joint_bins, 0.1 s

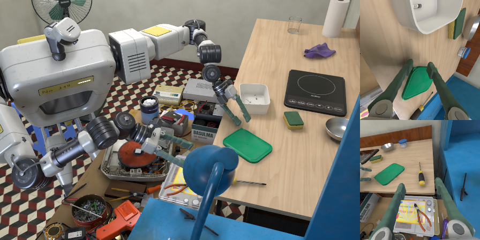R joints 97 -8 -59 90 -48 -49 -100, 606 288 125, 50 73 -46, 82 -57 -1, 85. L joints -48 72 87 132 -66 -32 46, 453 656 37, 58 34 -74, 64 37 67, 40. Torso joints 340. Camera 1375 -150 988, -69 37 -62, 47 88 0

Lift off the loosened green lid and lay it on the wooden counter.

128 128 128 128 128 128 128 174 129 127 131 132 121 130 133 123 128
